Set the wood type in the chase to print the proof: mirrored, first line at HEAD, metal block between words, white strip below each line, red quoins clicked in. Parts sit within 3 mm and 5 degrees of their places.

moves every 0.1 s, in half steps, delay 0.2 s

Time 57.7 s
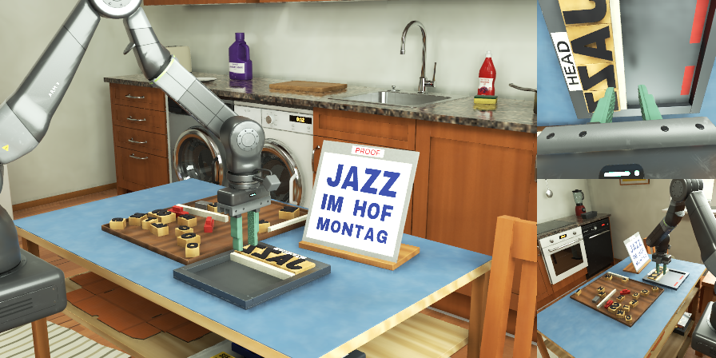C515 R486624575500600500432500427033e425494571

R466490603502496500500
R466492603502496500500
R464494602500496500500
R464496602500496500500
R466498603502496500500
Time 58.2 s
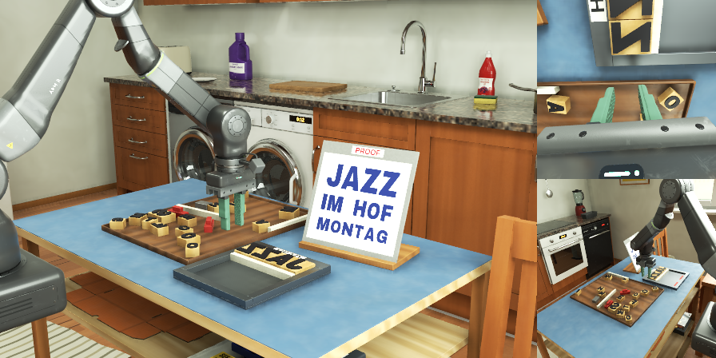C515 R476622604500600500434500424033e418494585

R466498601502496500500
R466498601502496500500
R466500603500496500500
R466504603500496500500
R466504603502496499500
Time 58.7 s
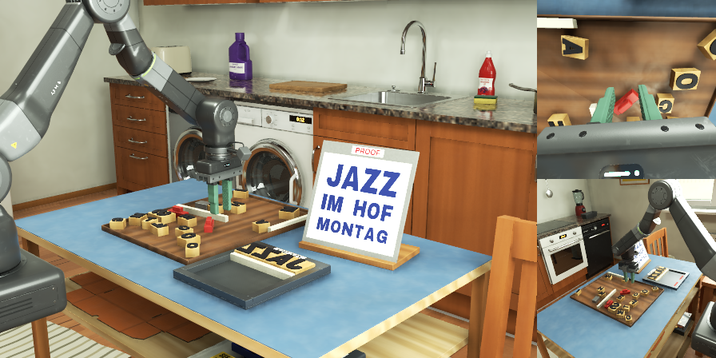C515 R469621629500600500437500422033e412497598

R465504600502496500500
R465506598500496500500
R467508597500496500500
R470506594502496500500
R474504580502496500500
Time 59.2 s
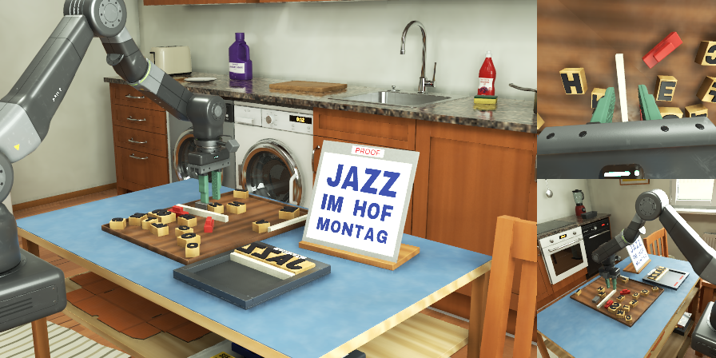C515 R459623660500600499440500420033e406505612

R478504563502496500500
R485502544
R491502527500498500500
R495500511
hold
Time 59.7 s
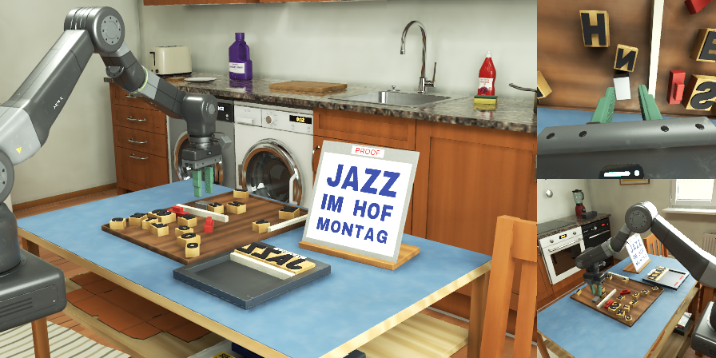C515 R453625680500600500443500418033e403514622

hold
R500498498
hold
R500508498
R499524498
R499534498
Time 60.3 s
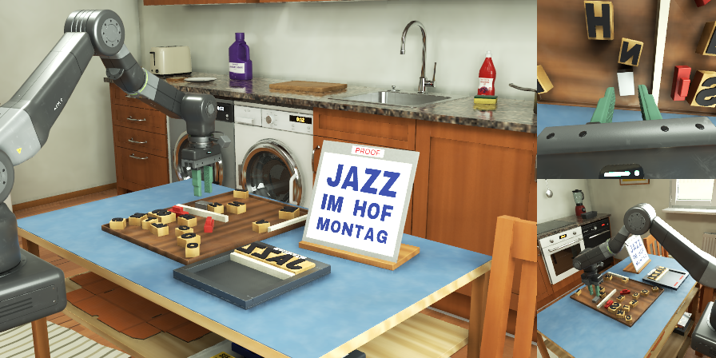C515 R453625682500600500443499418033e402515623

R499528498
R500518498
R500512498
hold
R499500498
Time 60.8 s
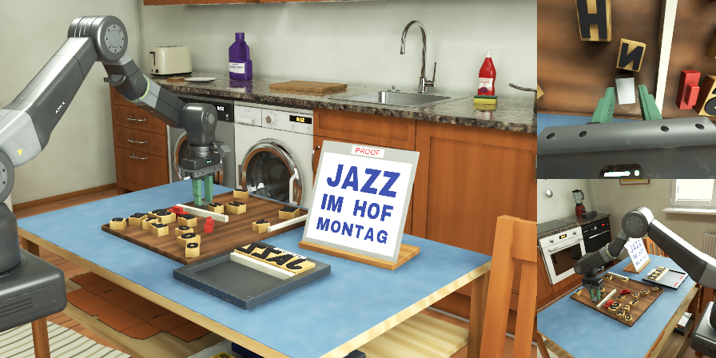C515 R453632682500600499443499418033e403518625

R499498498502500499487
hold
R500498498500500500500
hold
R500498498
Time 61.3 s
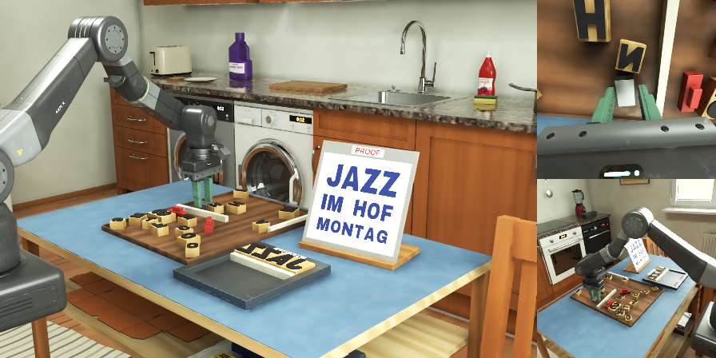C515 R453633681500600500443500418027e403518625

R499492498
R499484498500500500494
R499472498
R501466496
R503468488500494500500
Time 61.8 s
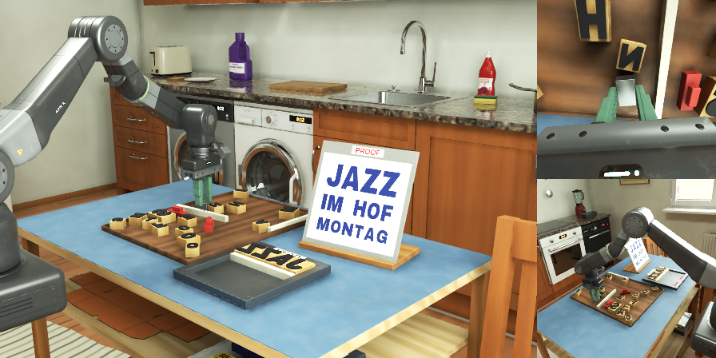C515 R453631682500600500443500418025e403518625

R508474475500486500500
R513480456500480500500
R519484439500474500500
R526486420500470500500
R530488406500470500500
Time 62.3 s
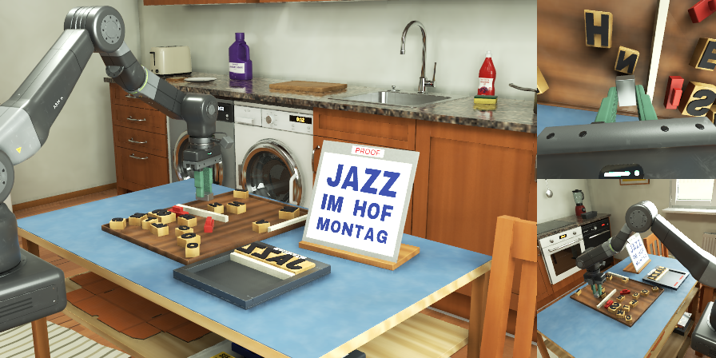C515 R454625677500600500451500413025e403512620

R532488397500468500500
R535490395500468500500
R535492393498468500500
R535492393498468500500
R533492393500468500500
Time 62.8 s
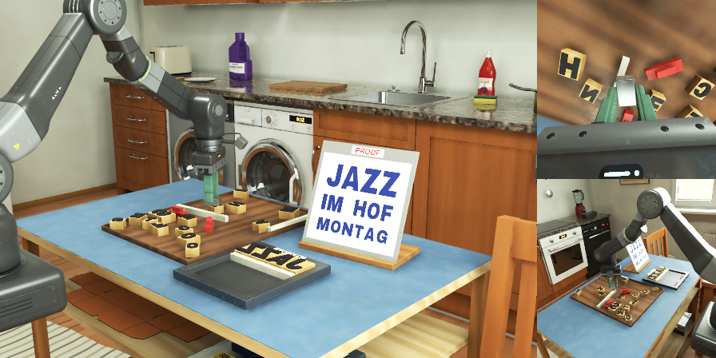C515 R462622652500600501478500402025e408502608

R533494395500468500500
R535498395498468500500
R535500395498468500500
R533500393500468500500
R533500393500468500500
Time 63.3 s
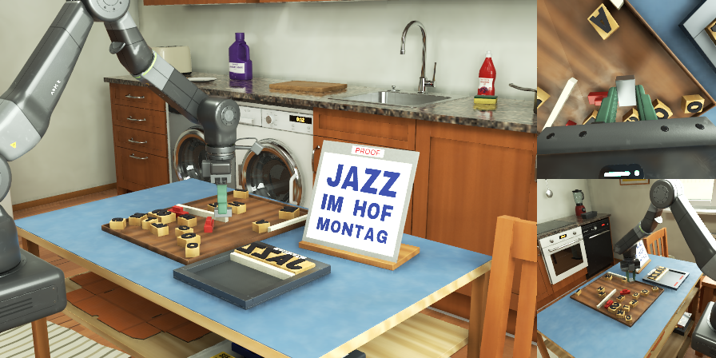C515 R471621624500600500508500400025e413496594

R533502395498468500500
R535504395498468500500
R535504395500468498500
R533504395500468498500
R530506398498468500500
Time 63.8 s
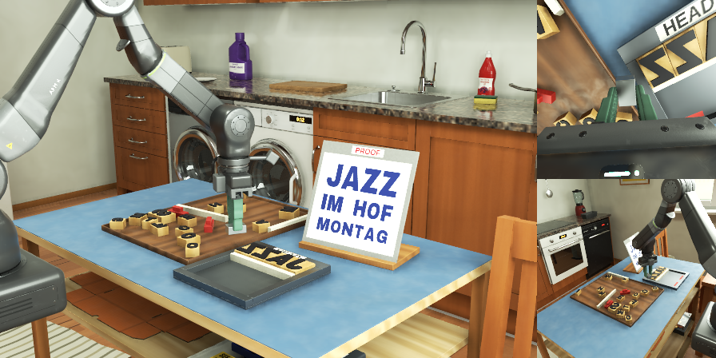C515 R480622596500600500537500407025e420494580

R530506404498468500500
R527506418498470500500
R519504433500472500500
R512502453500478500500
R507500471498484500500
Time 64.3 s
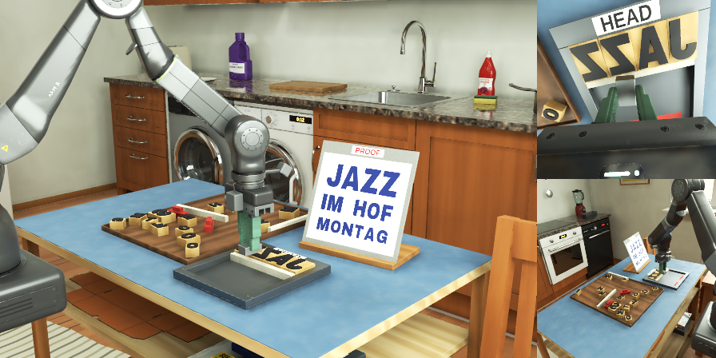C515 R488623570500600500562500421025e428495567

R503500486
R499498496500498498500
hold
hold
R498510501500500500500
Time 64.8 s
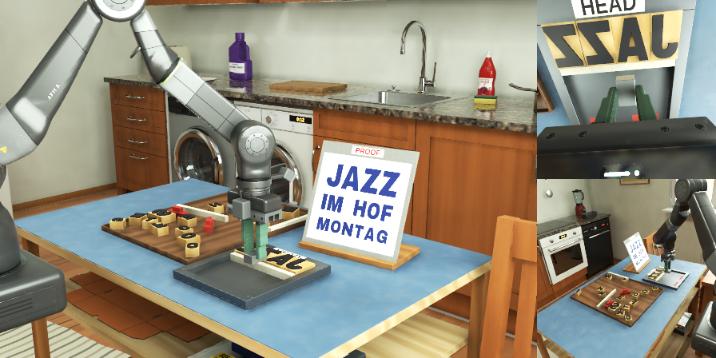C515 R491624562500600500571500430025e430496563

R498522501
R498526500
R496524499
R498520501
R498516501
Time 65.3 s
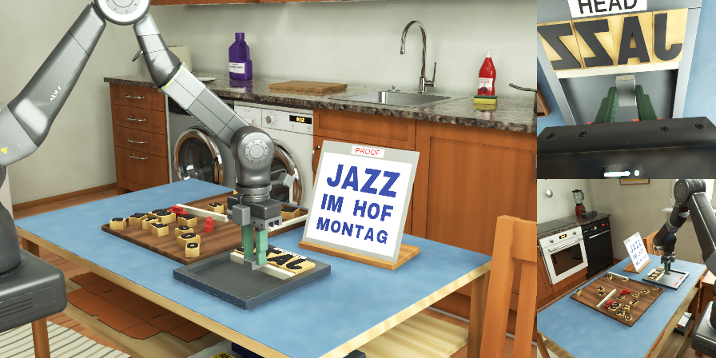C515 R491628562500600500571500430025e432498564

R498510500
R498504500500500500510
R498500500500500500505
hold
hold
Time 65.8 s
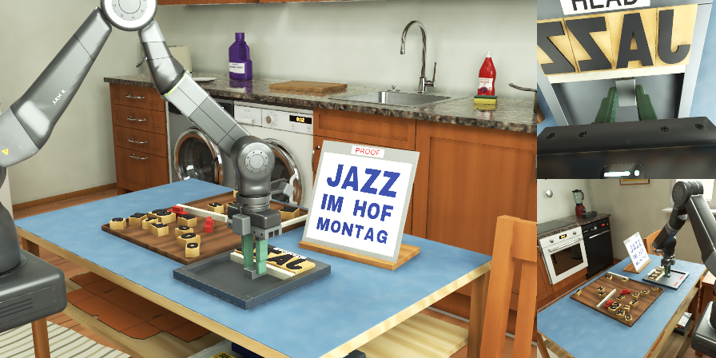C515 R491632562500600500571500430025e434500564

hold
hold
hold
hold
hold
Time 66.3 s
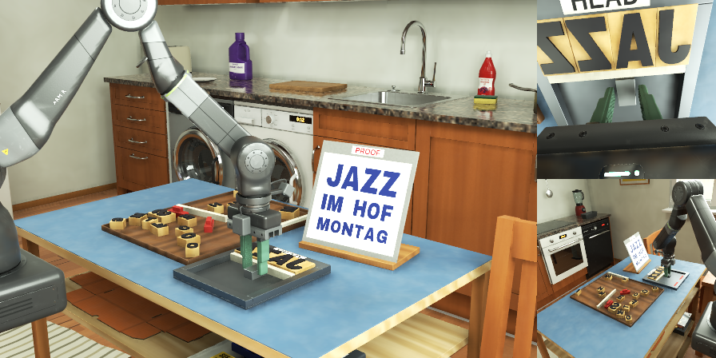C515 R491632562500600500571500430033e434500564

R498490501
R498480501
R498468500
R498460501
R497470512500498500500
R494486525500498500520
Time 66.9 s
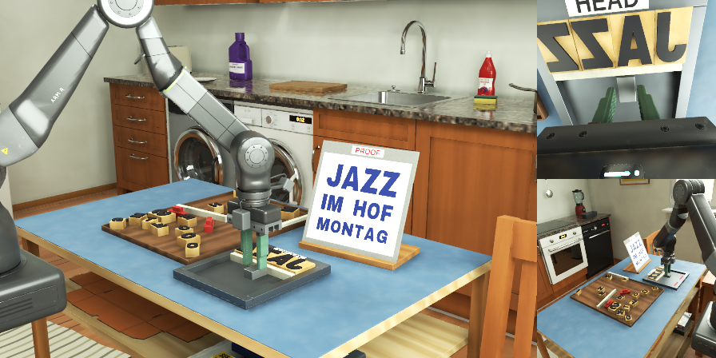C515 R491629562500600500571500430030e432498564

R493494544500496500500
R491492560500494500500
R488492580500494500500
R487492594500494498500
R486490604500494498500
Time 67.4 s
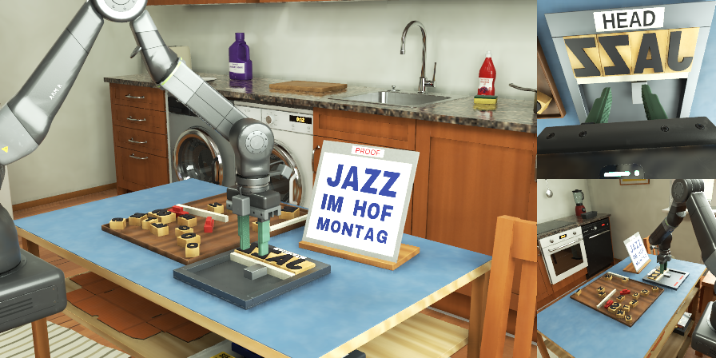C515 R490624571500600500573500432050e429496568

R486490606502494500500
R485492608502494500500
R485494608502494499500
R485494608502494499500
R485494608502494499500
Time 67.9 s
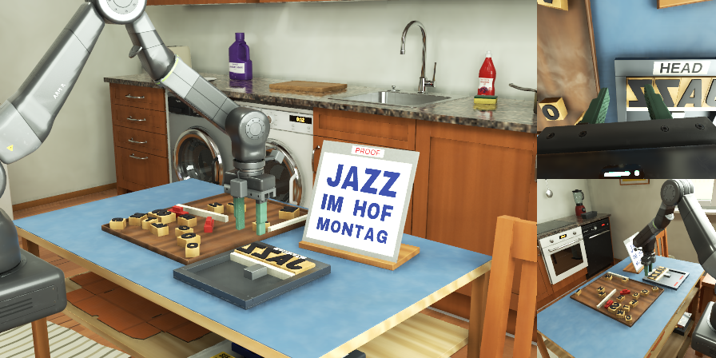C515 R487622598500600500577500436050e424497581

R487494608502494499500
R487496608502494499500
R487498608504494499500
R487498608504494499500
R488498606502494499500
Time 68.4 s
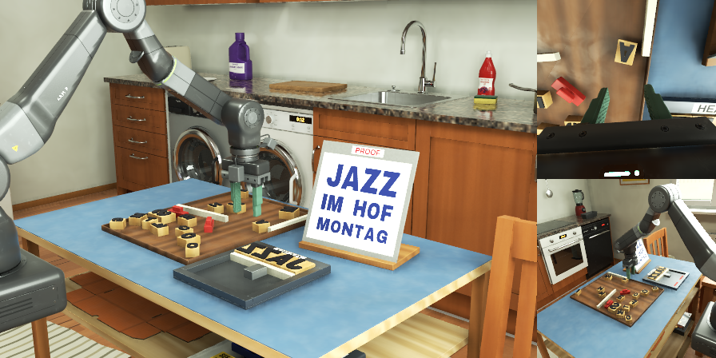C515 R484621628501600502580500440050e420502595

R486500606502492499500
R486502606504494499500
R487502608505494497500
R487502608505494497500
R487504608505494497500
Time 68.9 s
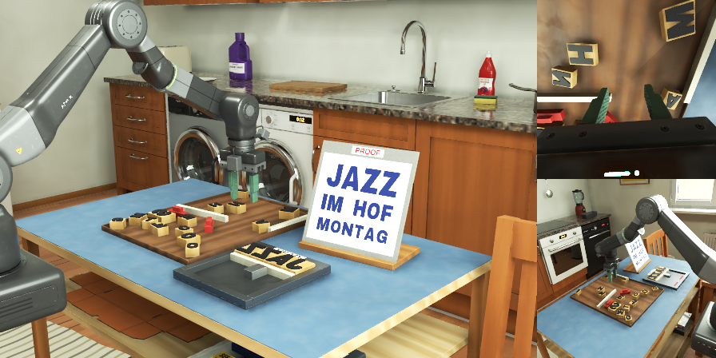C515 R482622657502600504584501445050e418511609

R488504606504494499500
R488506606504494499500
R489506602505494497500
R490506598505494497500
R491504584505494497500
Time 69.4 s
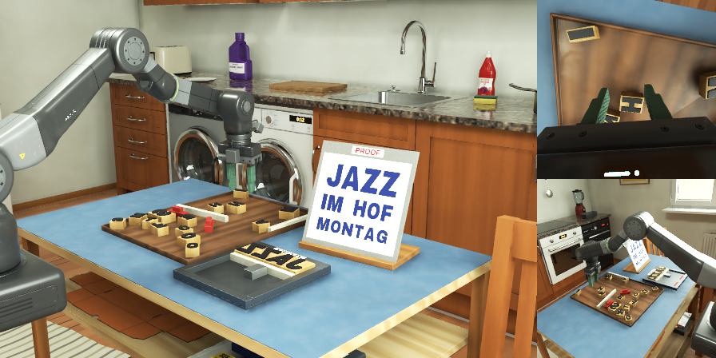C515 R479623686503600507587501450050e415527623

R492504566503494497500
R495500546502494499500
R497500530
hold
R500498502502500499500
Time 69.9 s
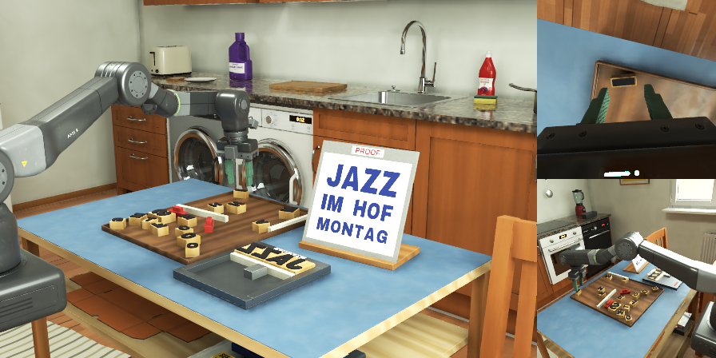C515 R477625707505599510589500455050e414545633

hold
hold
hold
hold
R499498496
R500498494
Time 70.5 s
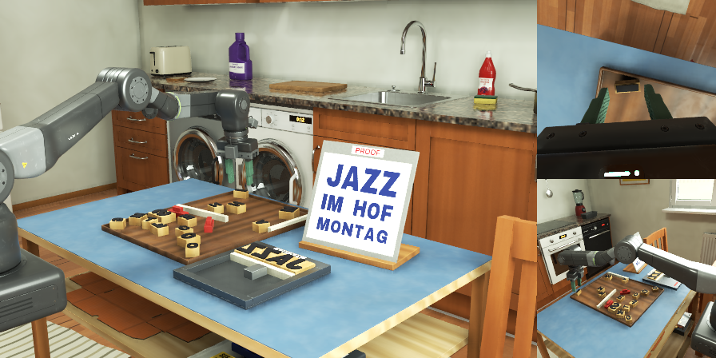C515 R477625709505599511589500455050e414547634

hold
hold
hold
R500512498500502500500
R501526496500504500500
R501526496
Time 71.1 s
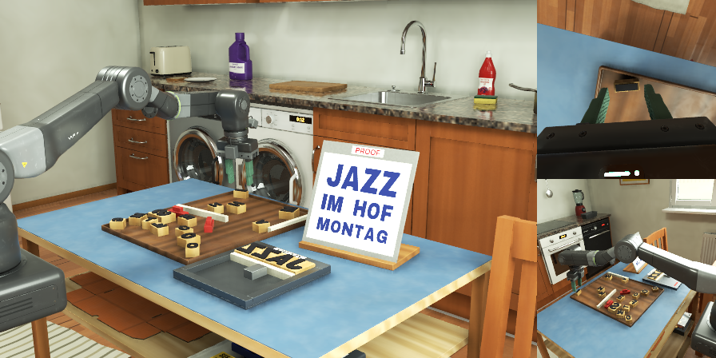C515 R477625708505599511589500455050e414547634

R500518498
R499514498
R499514498
R499510498
R499506498
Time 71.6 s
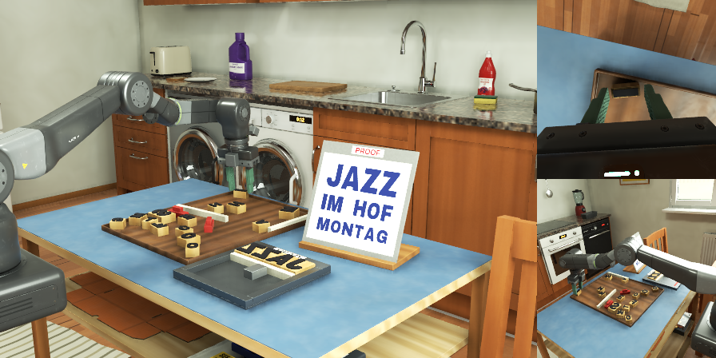C515 R477631708506599511589500454050e414550635

hold
hold
R500498498500500500486
hold
hold
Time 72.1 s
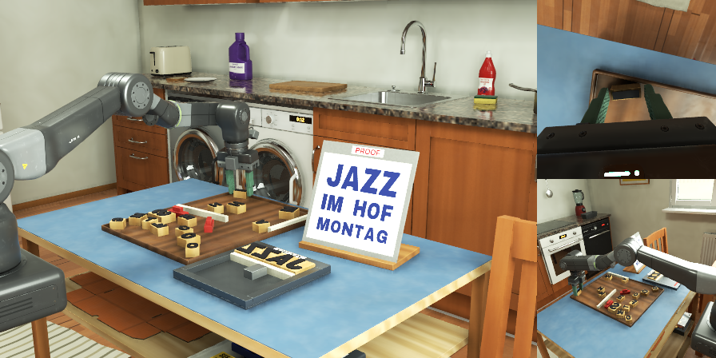C515 R477633708506599511589500454050e414550635

hold
R499496498
R499490498
R499480498500500500495
R499462498
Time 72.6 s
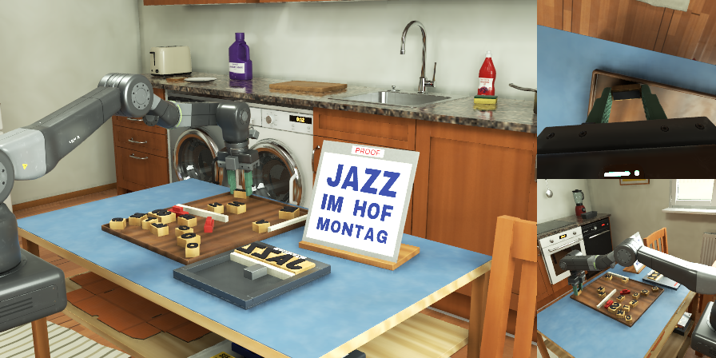C515 R477633708506599510589500454041e414551635

R500450494
R496462474498500501500
R495484455495500503500
R496498450500500502500
R497506454502500499500
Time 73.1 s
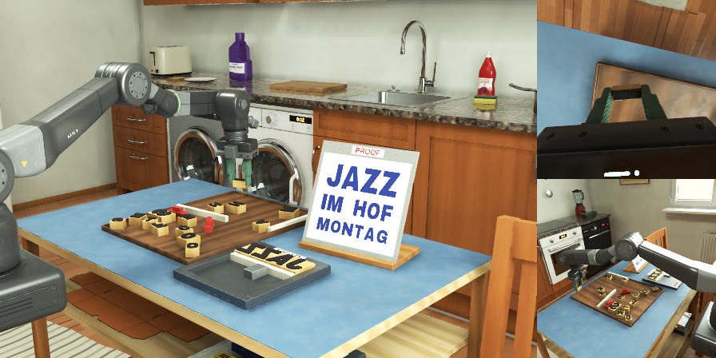C515 R477624705505599509589500454041e414544633

R497516470503500497500
R497526487
R499530498
R500526500
R499520498
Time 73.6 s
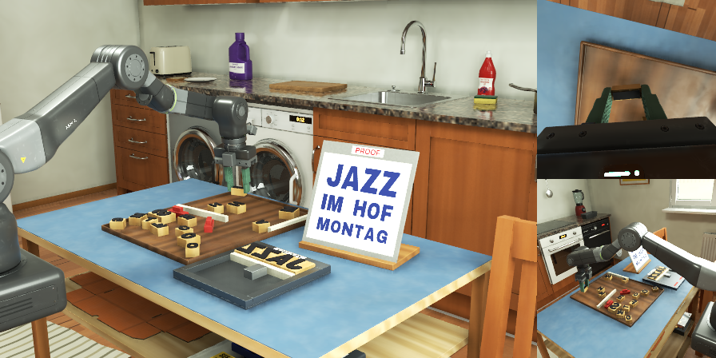C515 R476629698506599510589500454041e413534629

R499512498
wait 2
R499498498
hold
R500498498500500500510
R500498498500500500508
hold
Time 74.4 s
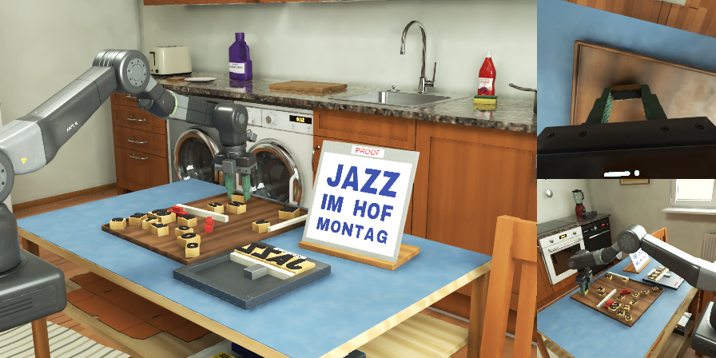C515 R476633698506599510589500454041e414537630

R498496500
hold
hold
hold
R500490498
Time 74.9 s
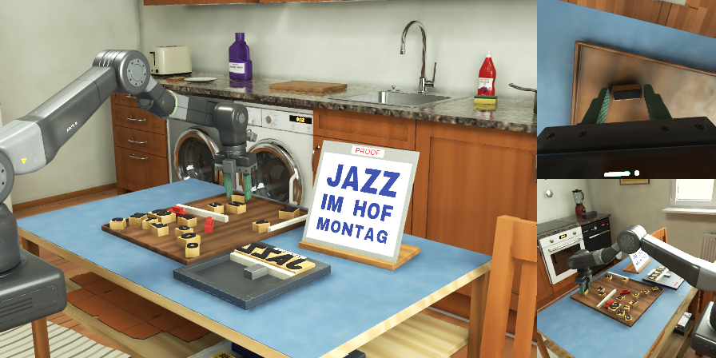C515 R476632698506599510589500454049e414537630

R500480498
R499466498
R499458498
R499470498495500505500
R500486498488500507500
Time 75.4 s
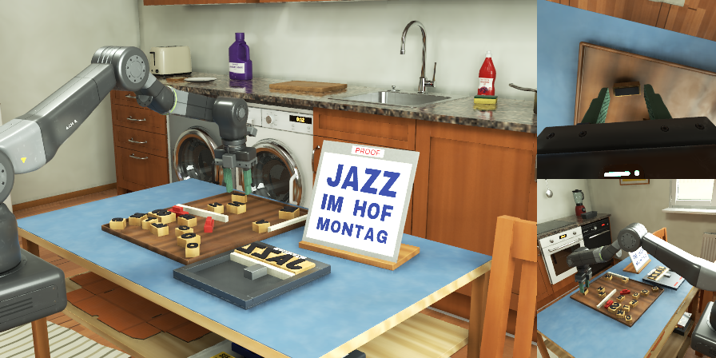C515 R476628698506599510589500454049e414535629

R500500498486500507500
R499500498488500507500
R497498495493500504500
hold
hold
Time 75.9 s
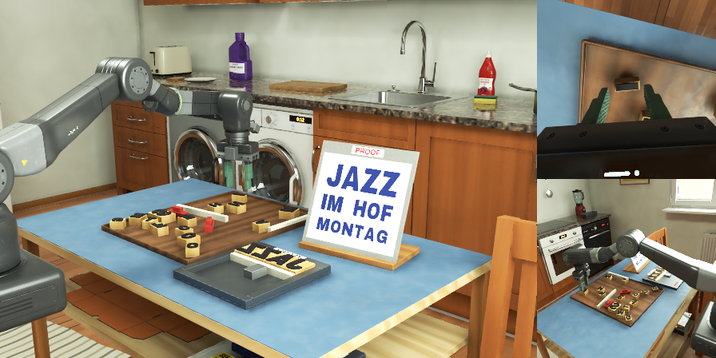C515 R476625698500600501589500454049e415541631

hold
R499510498500502500500
R499522498
R499526498500502500500
R500520498
R500514498
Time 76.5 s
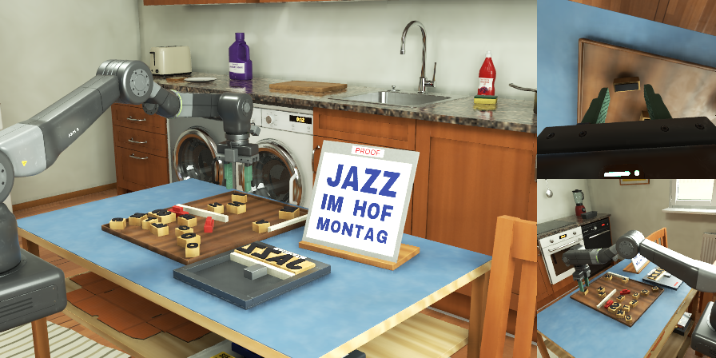C515 R476627697500600500588500453049e415543632

R499508498
R499502498
hold
R500498498500500500487
hold
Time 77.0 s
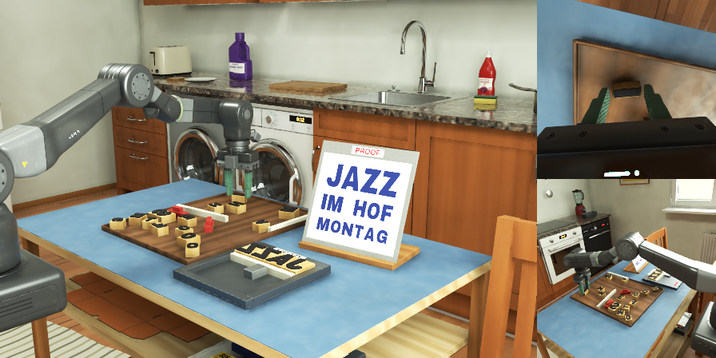C515 R476631697500600500588500452049e415545632

hold
hold
hold
hold
hold
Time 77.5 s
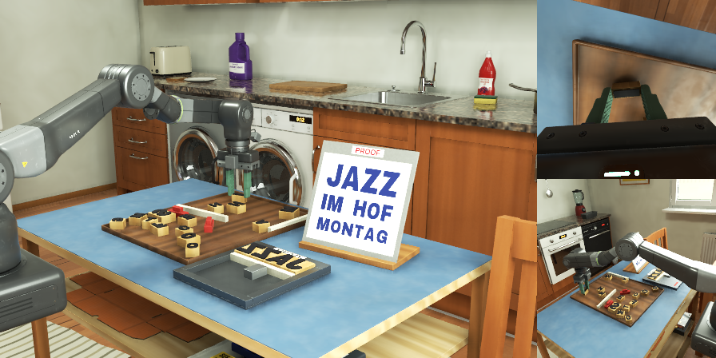C515 R476631697500600500588500452041e415545632

R499492498500500500494
R499484498
R499472498
R499466496
R501468486500496500500
R504474474500490500500
